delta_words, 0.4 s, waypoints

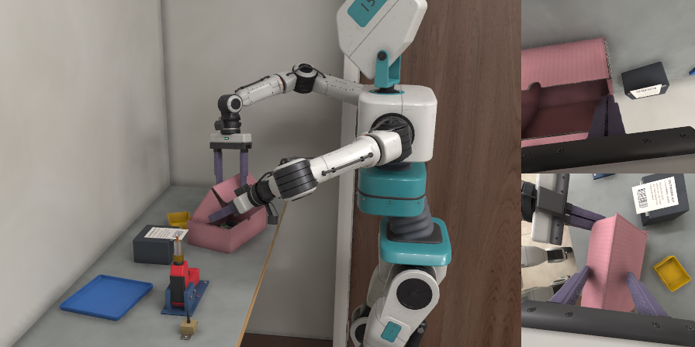R -95 583 1738, 1 98 -20, -87 10 48, 79. L -143 651 1637, -74 53 41, -48 0 -88, 2. Base. Camera 757, 0 30 95, 100 0 0

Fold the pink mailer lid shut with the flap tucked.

R left 8 down 14 away 5 tipnear 1 tipright 1 close 1 L right 0 tipright 1 open 12
